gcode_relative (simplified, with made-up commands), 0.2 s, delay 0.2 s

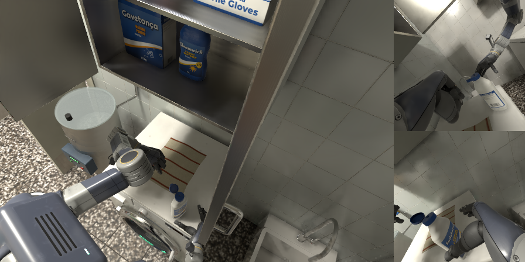R 419 -98 147, 40 85 -35, 91 -42 0, 96, tips 15 -12 123, 21 106 124, 4 106 125, -13 107 122, -28 104 102. L 487 95 233, 6 -53 -85, -10 84 -53, 0, tips 21 -44 80, 17 -48 124, 6 -44 74, -10 -40 66, -22 -39 60. Camera 100 -232 1187, 56 26 -79, 51 -86 8

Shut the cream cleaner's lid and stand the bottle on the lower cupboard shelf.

T1 G91 G1 X2.9 Y9.1 Z-4.2
T2 G91 G1 X-2.2 Y-7.1 Z-3.5
